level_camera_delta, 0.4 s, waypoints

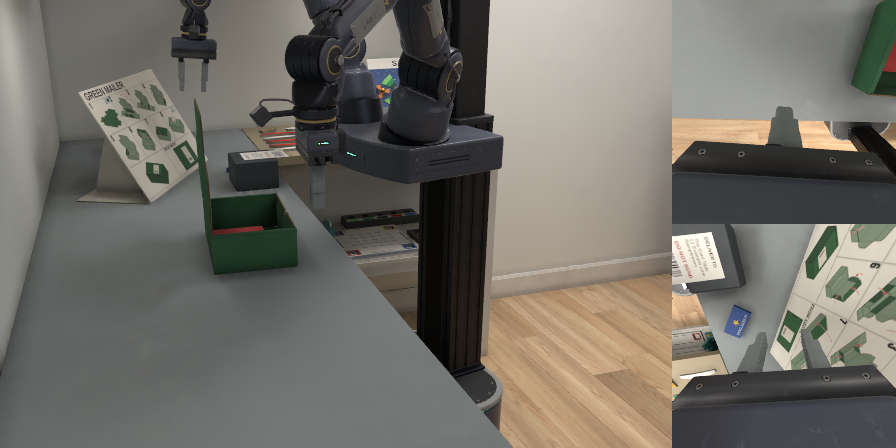R -374 287 1934, -10 99 -3, -96 -10 -26, 44. L -35 353 1134, 0 100 0, -22 0 98, 0. Base. Camera 530, 0 33 95, 100 2 0

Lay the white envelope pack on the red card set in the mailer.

R441469639502499495500 L500500500500500500502 B500500500
